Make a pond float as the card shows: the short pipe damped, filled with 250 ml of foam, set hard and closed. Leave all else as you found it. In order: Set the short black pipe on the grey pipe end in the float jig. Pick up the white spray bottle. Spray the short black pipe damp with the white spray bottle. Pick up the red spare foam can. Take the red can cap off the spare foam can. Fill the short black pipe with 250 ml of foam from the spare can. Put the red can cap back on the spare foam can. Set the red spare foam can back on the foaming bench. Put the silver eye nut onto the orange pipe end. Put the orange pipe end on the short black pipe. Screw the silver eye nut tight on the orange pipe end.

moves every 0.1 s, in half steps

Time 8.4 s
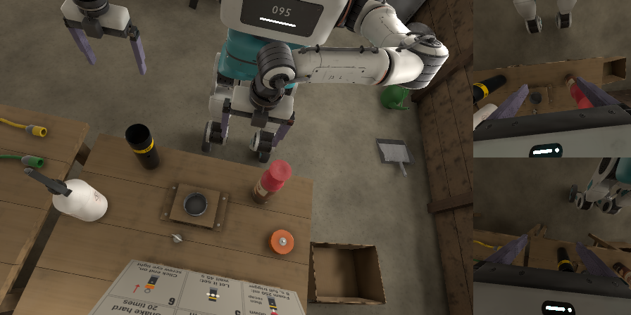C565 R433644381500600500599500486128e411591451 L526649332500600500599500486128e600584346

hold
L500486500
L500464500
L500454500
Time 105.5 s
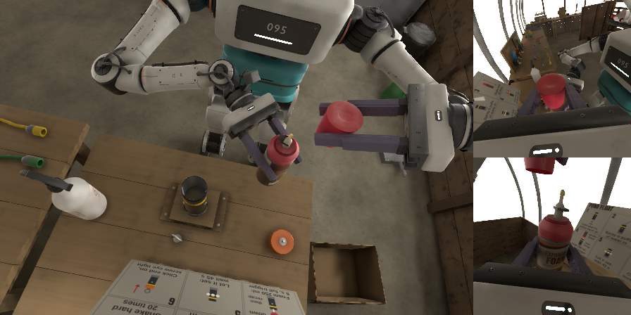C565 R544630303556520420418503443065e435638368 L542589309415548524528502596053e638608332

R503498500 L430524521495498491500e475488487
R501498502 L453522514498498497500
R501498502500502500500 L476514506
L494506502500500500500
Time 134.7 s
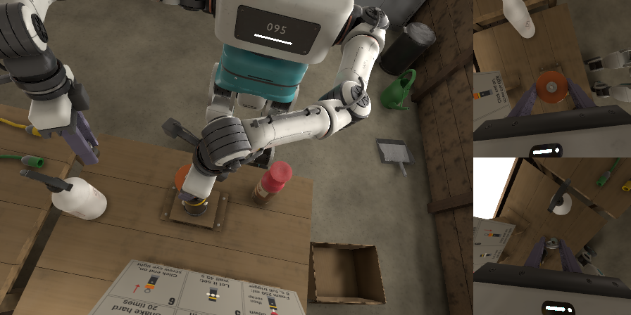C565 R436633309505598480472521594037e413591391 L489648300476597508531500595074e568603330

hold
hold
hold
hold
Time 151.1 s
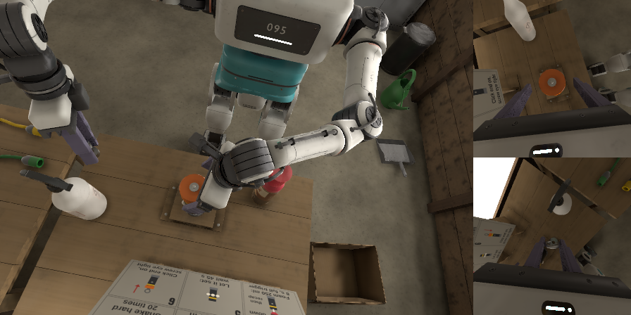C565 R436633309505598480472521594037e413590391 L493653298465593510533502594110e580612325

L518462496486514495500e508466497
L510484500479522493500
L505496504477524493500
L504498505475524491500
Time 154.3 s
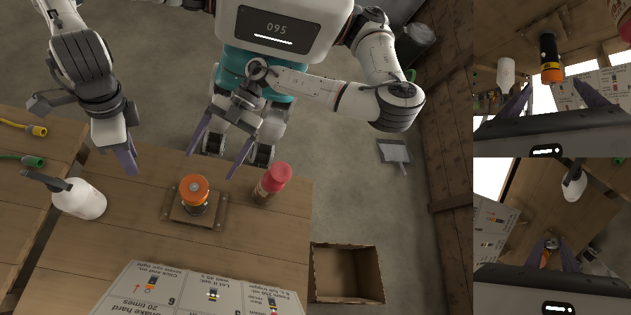C565 R460638304505598480472521594037e419589382 L498654310458553427587501450110e589593325

R595514482e535488457 L467540447
R596508481499500498500e540488454 L465544441500502500500
R596504481e546488452 L467542442
R595504482e550488454 L471536446
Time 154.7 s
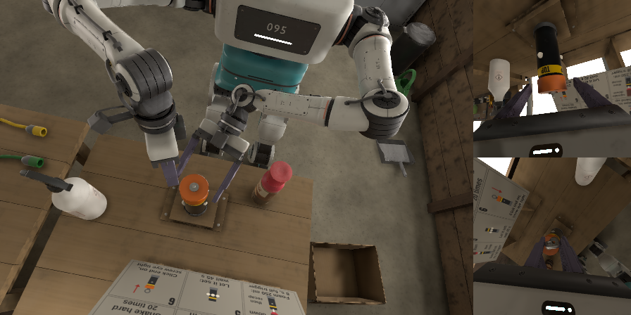C565 R481640300505598480473521594037e428586372 L490663297457553427586500449110e586600325

R577516485 L477528460
R554528488 L483520475501500502460
R528534494 L490510487500500500460
R507534499 L498502497500500500460
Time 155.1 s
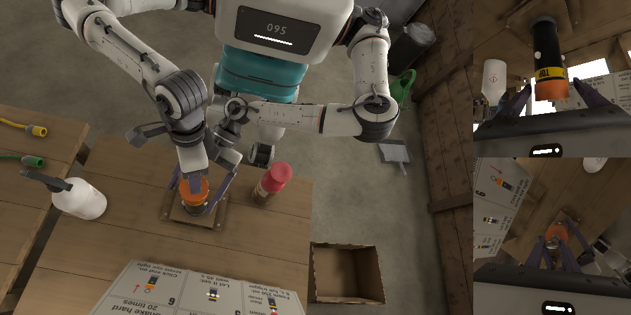C565 R491646298506598480473521594037e435587365 L487667292457553427586500449106e584603325

R500520500 L500500500
L500500500500500500460
L500500500500500500460
L501500502500500500490
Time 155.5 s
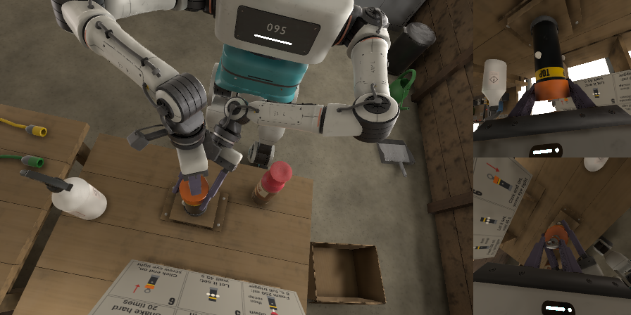C565 R491648298506598480473521594037e434588365 L487667292457553427586500449073e584604325

L500500500500500500490
L500500500500500500490
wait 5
R501506502501502502500
R501512502500504503500
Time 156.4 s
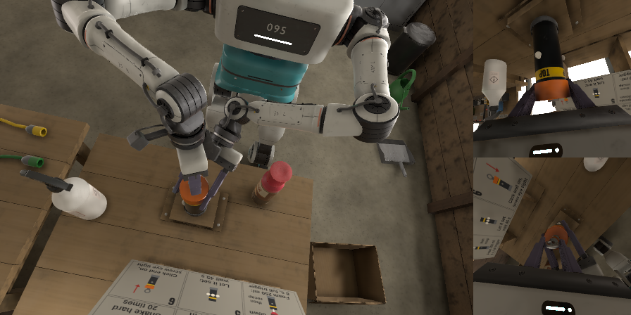C565 R491648298505598480473521594037e435588364 L487667292457553427586500449073e584604325

R503514500498504501500
R500510500
R499510498
R500510500
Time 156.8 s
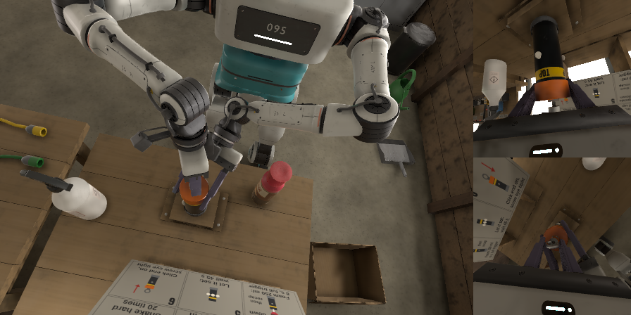C565 R491651298504598479475521594037e434589364 L487667292457553427586500449073e584604325

R500510500
R500510500
hold
hold
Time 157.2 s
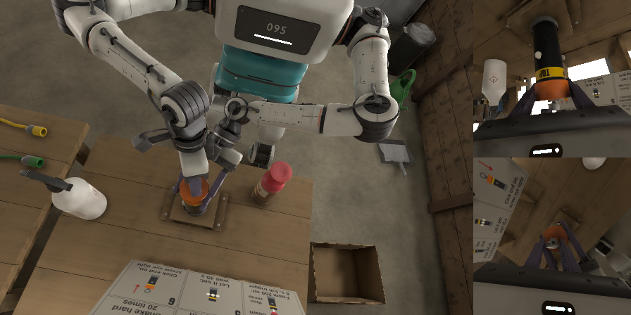C565 R491652298504598479475522594037e434590364 L487667292457553427586500449073e584604325

R500506500502500499519
hold
hold
hold
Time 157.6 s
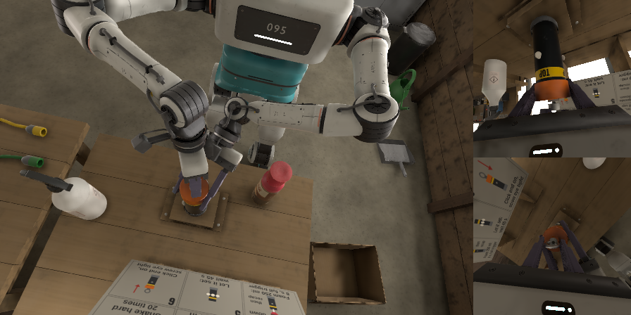C565 R491653298505598479475521594052e434590364 L487667292457553427586500449073e584604325

hold
hold
R500500500501500502500
R500498500507496502500
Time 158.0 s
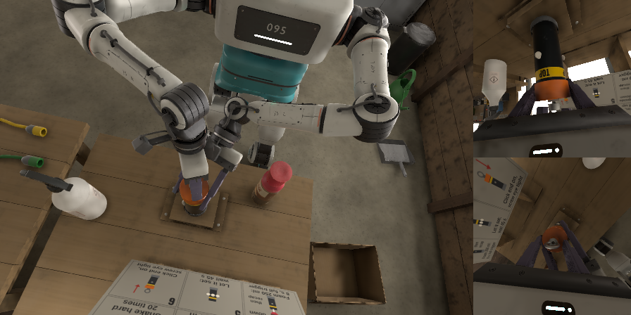C565 R491653298504598481474520595056e435590364 L487667292457553427586500449073e584604325

R501494502514492505500
R500492503519488505500
R498492501522486506500
R498494501519488505500e535490480
